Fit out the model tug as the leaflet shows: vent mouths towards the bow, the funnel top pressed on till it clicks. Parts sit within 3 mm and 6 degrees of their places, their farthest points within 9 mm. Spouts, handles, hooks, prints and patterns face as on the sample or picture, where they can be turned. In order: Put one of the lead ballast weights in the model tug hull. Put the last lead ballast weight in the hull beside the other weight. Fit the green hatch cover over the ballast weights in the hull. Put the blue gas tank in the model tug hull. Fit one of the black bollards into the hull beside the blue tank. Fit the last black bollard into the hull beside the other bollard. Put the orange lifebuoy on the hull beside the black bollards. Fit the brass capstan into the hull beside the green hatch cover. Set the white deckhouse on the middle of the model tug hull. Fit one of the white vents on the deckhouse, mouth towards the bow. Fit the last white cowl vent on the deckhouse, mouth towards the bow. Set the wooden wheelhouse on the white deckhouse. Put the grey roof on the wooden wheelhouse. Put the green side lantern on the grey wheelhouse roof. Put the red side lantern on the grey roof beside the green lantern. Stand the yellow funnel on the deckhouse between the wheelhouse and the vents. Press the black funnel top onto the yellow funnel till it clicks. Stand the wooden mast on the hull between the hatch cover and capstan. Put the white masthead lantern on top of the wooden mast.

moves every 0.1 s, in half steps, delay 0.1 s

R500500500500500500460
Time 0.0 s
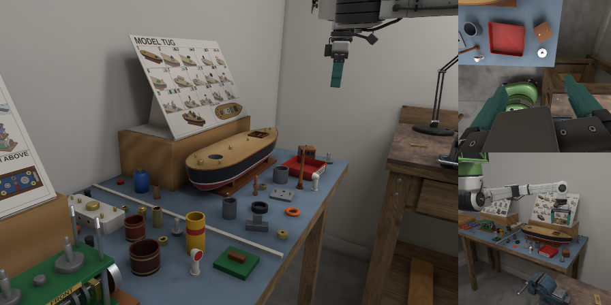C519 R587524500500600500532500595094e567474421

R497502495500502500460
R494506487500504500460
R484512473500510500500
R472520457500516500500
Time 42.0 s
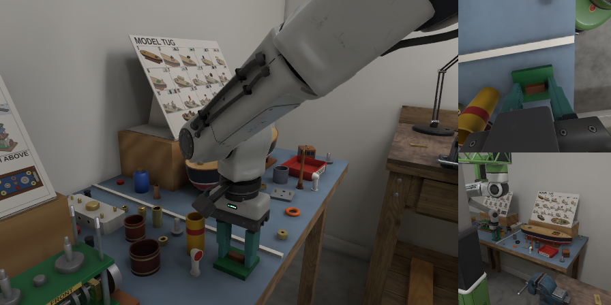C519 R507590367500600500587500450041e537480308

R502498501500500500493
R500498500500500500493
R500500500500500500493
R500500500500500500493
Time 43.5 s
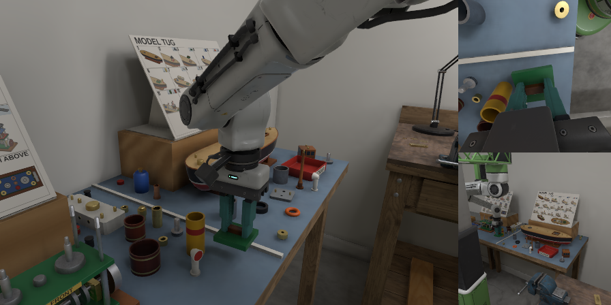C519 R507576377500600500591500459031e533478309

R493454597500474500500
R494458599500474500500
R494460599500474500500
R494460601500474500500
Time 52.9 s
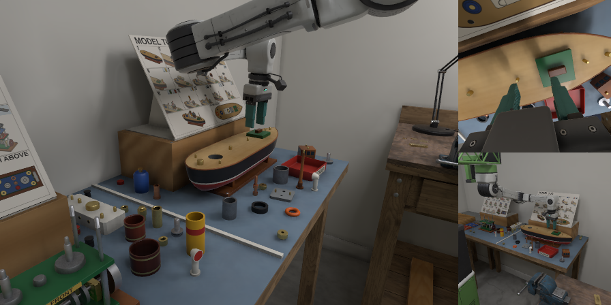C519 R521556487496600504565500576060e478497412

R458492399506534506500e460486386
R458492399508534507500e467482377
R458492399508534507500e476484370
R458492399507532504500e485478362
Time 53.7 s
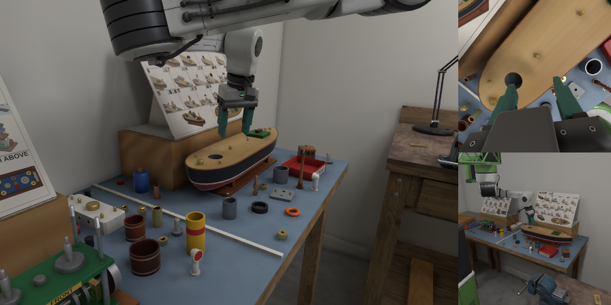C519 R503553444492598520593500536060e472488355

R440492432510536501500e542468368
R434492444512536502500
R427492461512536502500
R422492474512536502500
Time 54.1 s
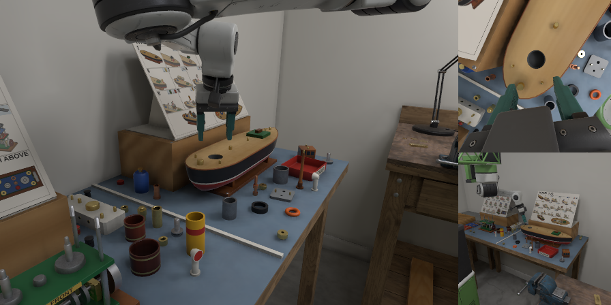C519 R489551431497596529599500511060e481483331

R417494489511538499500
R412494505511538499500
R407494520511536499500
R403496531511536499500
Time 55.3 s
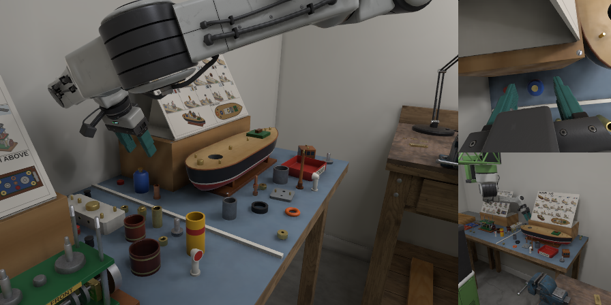C519 R445568441523588542588499453060e477502350

R500516500
hold
hold
hold
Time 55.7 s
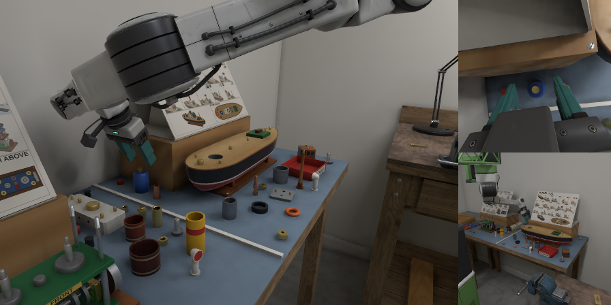C519 R445571441522588541588500453060e478503350

R500506500
R497514501
R497526501
R499536502
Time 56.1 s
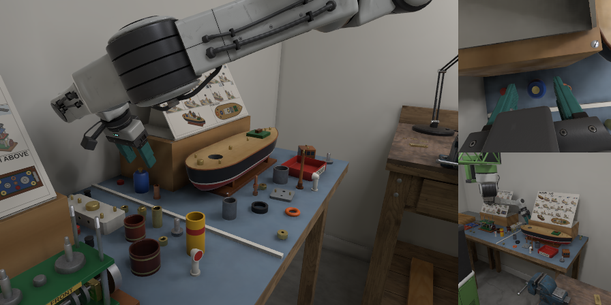C519 R444574441522588541588500453060e478505351

R500542500
R500540500
R500528500
R500518500
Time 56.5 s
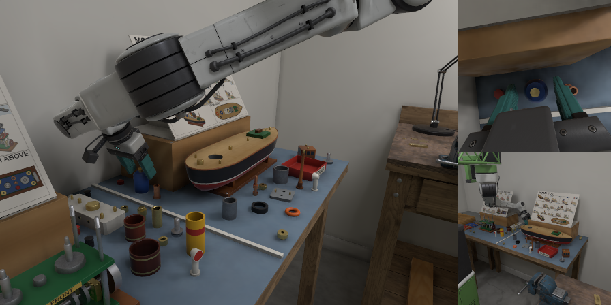C519 R444582441522588541588500453060e480509354

R500508500e499498502
hold
hold
R501500498500500500493
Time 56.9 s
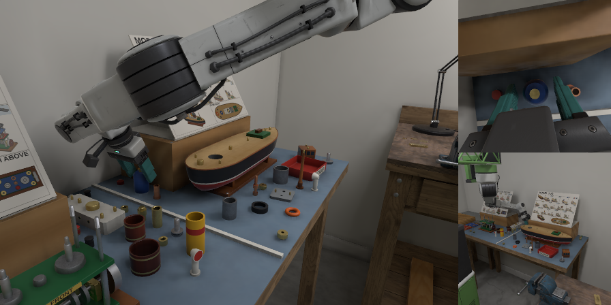C519 R444583441522588541588500453060e479509354

hold
R500500500500500500493
hold
R502500501500500500493
hold
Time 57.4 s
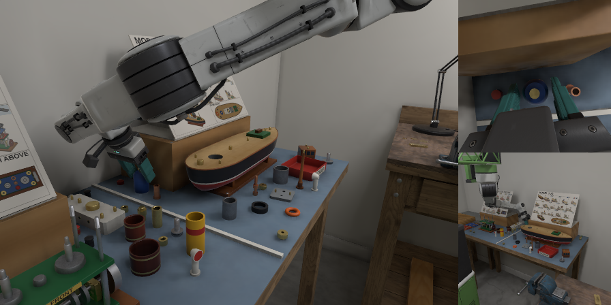C519 R444583441522588541588500453049e480509354

R500498500500500500493
hold
R500498500500500500493
hold
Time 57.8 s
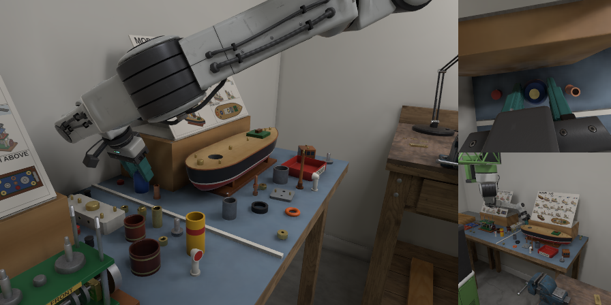C519 R444583441522588541588500453040e479509354

R500500500500500500493
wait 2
R500490500
R500478500
R500456500
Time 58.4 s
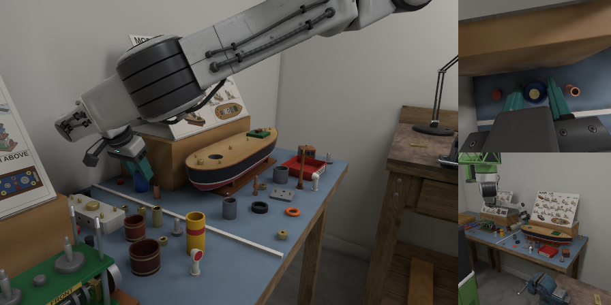C519 R444581441522588541588500453039e479508353

R503438499
R503418499e489454477
R505404497e487444475
R510396495500498500500e491442470
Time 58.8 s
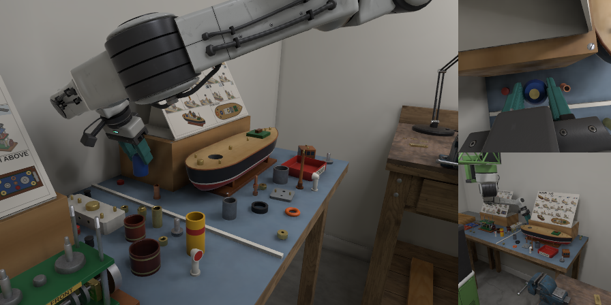C519 R445565441522588541588500453039e477500349

R516394491500494500500e497448465
R524398485500490500500e501444458
R537410477501486498500e512452445
R558438465501480498500e525464432
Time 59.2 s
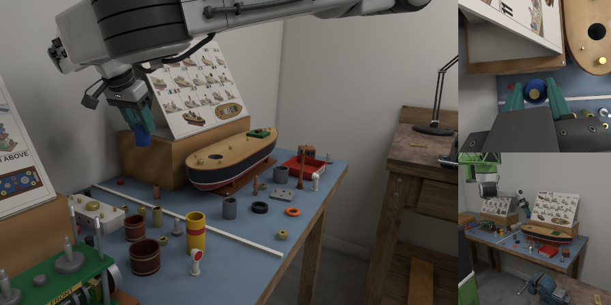C519 R450545438519589543591500460039e477488340

R575468458501472498500e540478418
R588488464500466500500e542482425
R591496480500464500500e537488439
R592498501500464500500e520482466
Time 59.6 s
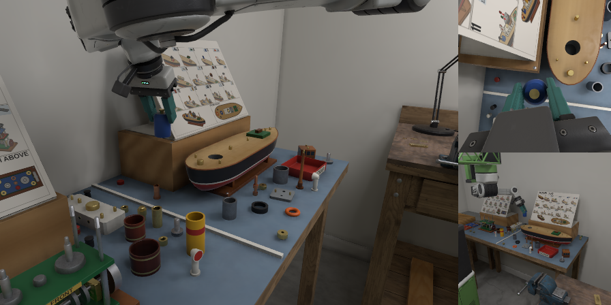C519 R467540431508589546598501482039e486484325

R589498519501464498500
R585498541501466498500
R580502556501466498500
R569524559500470500500
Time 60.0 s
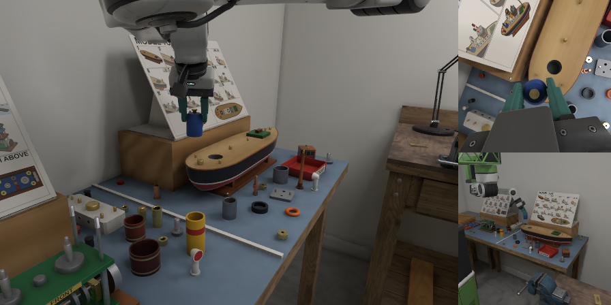C519 R485541438496588547600500507039e482481329

R555548550500474500500
R535562533500484500500
R518560516500492500500
R507546504
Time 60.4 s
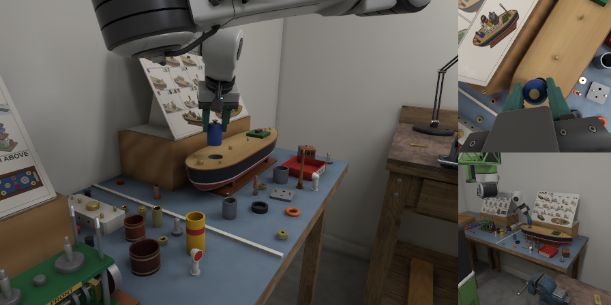C519 R493552446490588546598501519039e479491339

R504530501
R500514500
hold
hold
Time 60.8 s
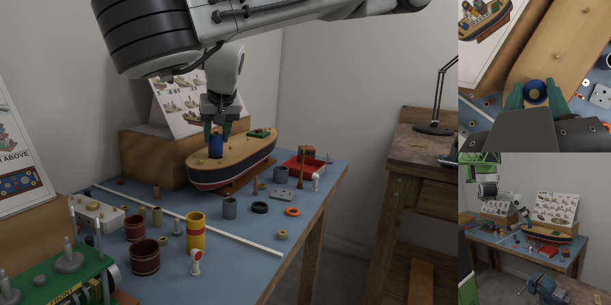C519 R493556446490588546598501520039e479494339

hold
R503504499501500498500
R503510499e501500503
R501512498
R500510500
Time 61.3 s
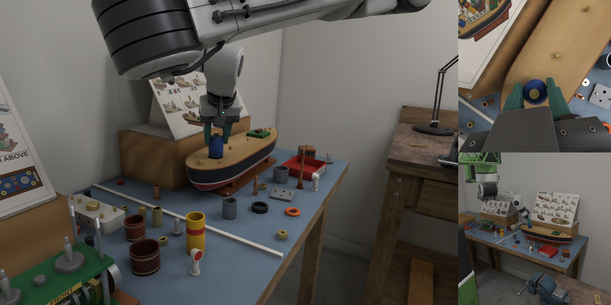C519 R493558446491588546598500520039e479494339

R500506500
hold
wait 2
R500506500
R500516500
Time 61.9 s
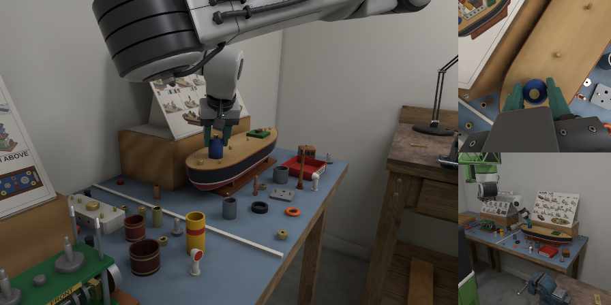C519 R493559446491588546598500520039e480495339

R500526500
R500528500
R501526498
R503520499
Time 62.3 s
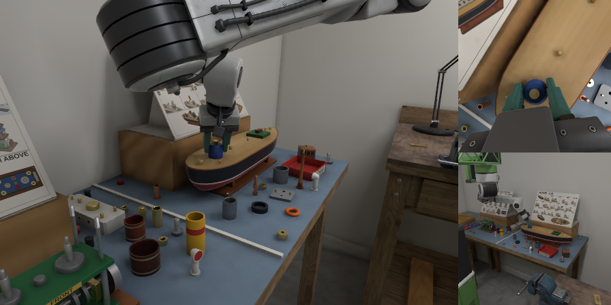C519 R493565446491588546598500520039e481499339

R500510500
R500504500498500499513
hold
hold
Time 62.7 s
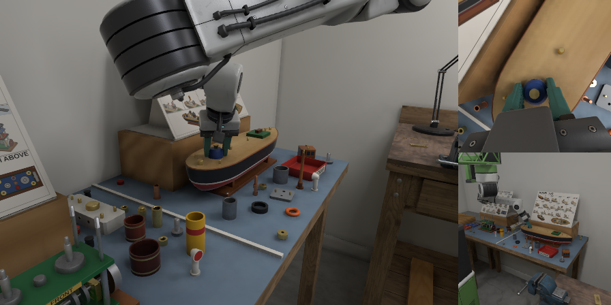C519 R493566446491588546598500520039e481499339

hold
hold
R498502499
hold
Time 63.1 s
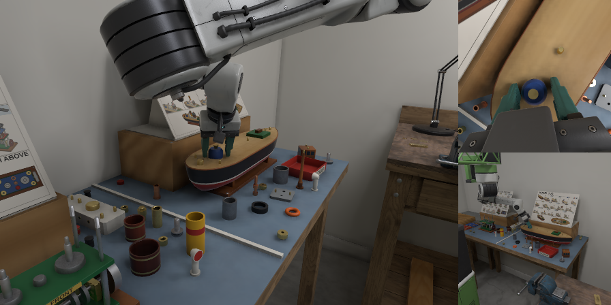C519 R494567446491588546598500520052e481500339

hold
R498492499
R498480499
R500456500
R496436499500500500493
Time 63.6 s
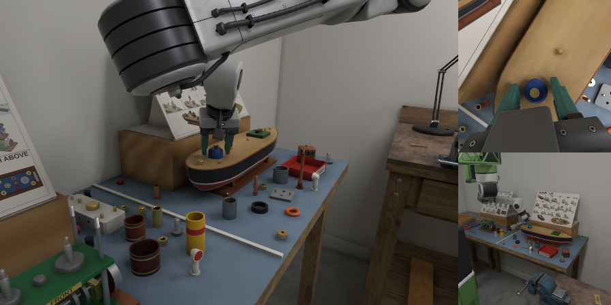C519 R493562446491588546598500520052e480497339

R480428485496506499500
R459434465492512499493
R435466447488518498493
R422500438484522497492
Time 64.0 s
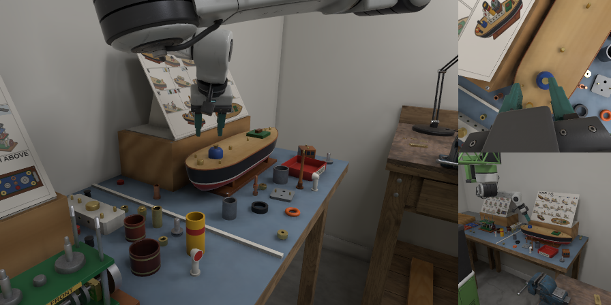C519 R485550439495591542599500512045e480484333

R413524437484522499500e519502468
R412532441483524501500e515520480
R410536449483524501500e502512501
R404536458483526501500e487496521
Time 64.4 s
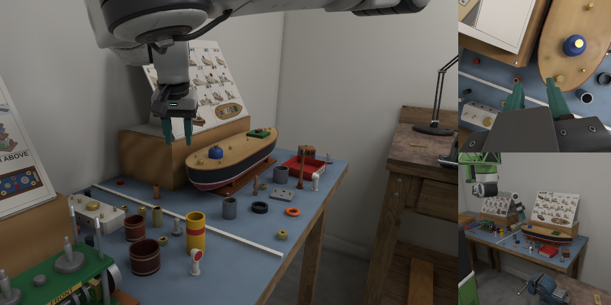C519 R467556427502595530600499495037e482485330

R401538467482526503500
R398536477482526504500
R397536487482524504500
R396534497484524505500
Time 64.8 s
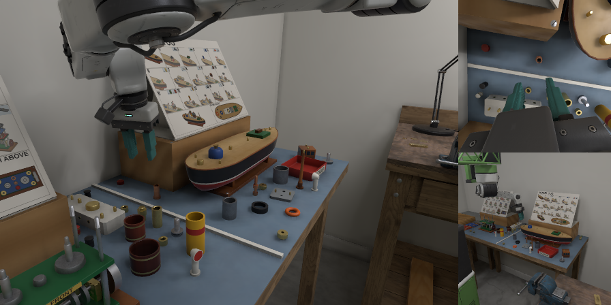C519 R445564422505598517597499477037e477486339

R396534508483524507500e467506588
R398536517485524508500e467506601
R400542522485522508500
R409548520487520508500
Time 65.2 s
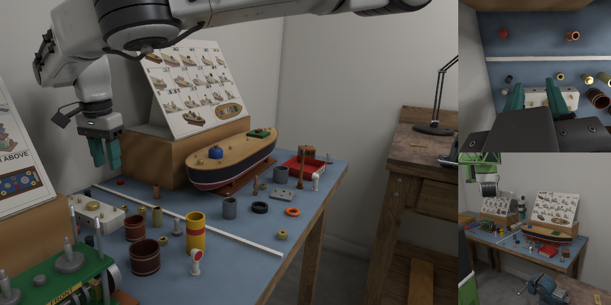C519 R424572424504600506592499461037e471488359

R431554517489516507500
R452556511492512506500
R475546506496506505500
R491530503
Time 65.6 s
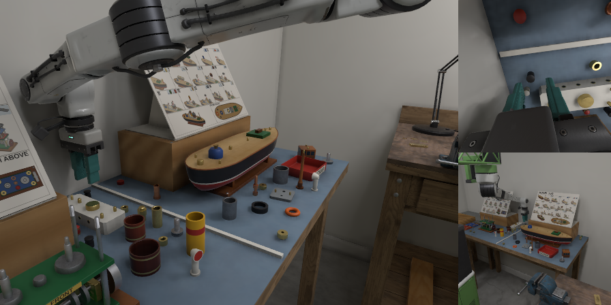C519 R413582426501600500588499453037e471495375

R497514501
hold
hold
R500500500
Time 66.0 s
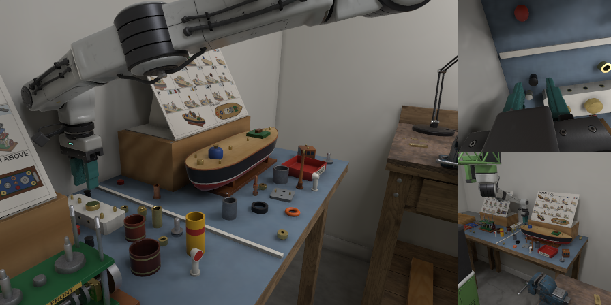C519 R412584426500600500588500453037e471497376

hold
R499504502
R499508502
R499518504499502502500
R499530502
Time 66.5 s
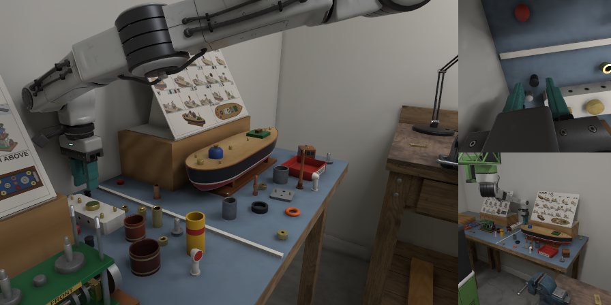C519 R412586427500600500588500453037e471498378

R499534502
R500526500
R500514500
hold
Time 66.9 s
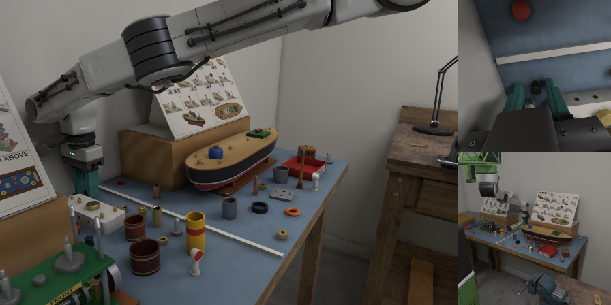C519 R412592427500600500588500452037e473501380

hold
hold
R500498500500500500493
hold
R500498500500500500493
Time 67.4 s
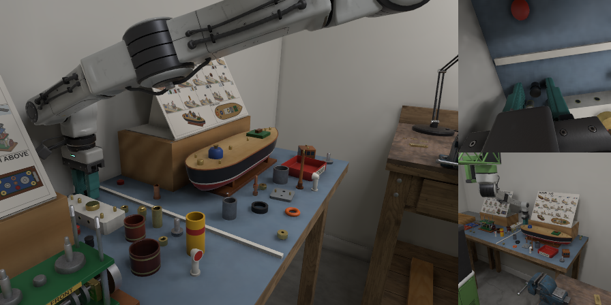C519 R412592427500600500588500452035e473502381

R500500500500500500493
R500500500500500500493
R502500501
R502498501500500500493
hold
